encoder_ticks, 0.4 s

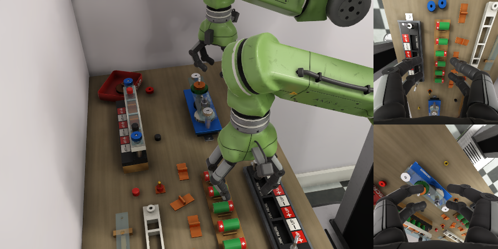R joints 5 -24 37 99 122 146 -19, 382 -223 139, 1 0 -100, -72 69 0, 39, tips 19 -28 130, 18 28 131, -18 27 130, -18 -27 130. L joints -5 -22 50 82 125 142 -50, 426 165 150, 0 0 -100, 100 0 0, 55, tips 18 36 146, 18 -36 146, -18 -36 147, -18 36 146. Torso joints 834. Base. Camera 587 585 683, -11 -74 -66, -98 17 -3
2105,1774,2466,3178,3436,3704,1827,39,19,-28,130,18,28,131,-18,27,130,-18,-27,130,1986,1794,2621,2977,3467,3660,1480,55,18,36,146,18,-36,146,-18,-36,147,-18,36,146,834,0,0,2048

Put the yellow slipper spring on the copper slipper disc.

2126,1809,2206,3249,3619,3434,2478,40,19,-28,130,18,28,131,-18,27,130,-18,-27,130,1986,1797,2620,2975,3467,3659,1481,56,18,35,146,18,-36,147,-18,-36,147,-18,36,147,834,0,0,2048
